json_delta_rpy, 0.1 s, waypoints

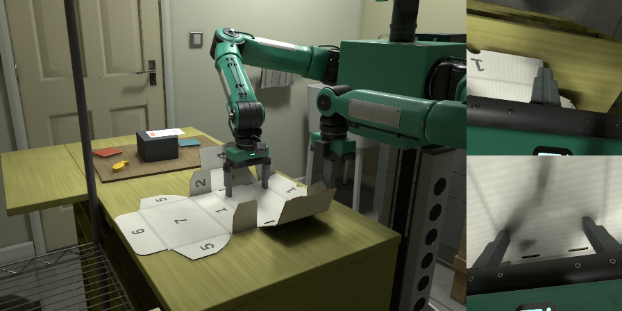R 563 -46 15, 0 0 -100, 100 -1 0, 107. L 430 137 70, 1 1 -100, 0 100 1, 0. Base. Camera 1119 846 463, -47 -82 -32, -87 50 0

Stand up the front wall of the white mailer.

{"right": {"position": {"x": -0.4, "y": -0.3, "z": -10.4}, "rotation": {"roll": 0.0, "pitch": -0.4, "yaw": 0.4}}, "left": {"position": {"x": 60.8, "y": 0.7, "z": 22.1}, "rotation": {"roll": -0.3, "pitch": 0.2, "yaw": 0.6}}, "base": {"forward": 0.5, "left": 0.1, "turn_left": 0.0}}
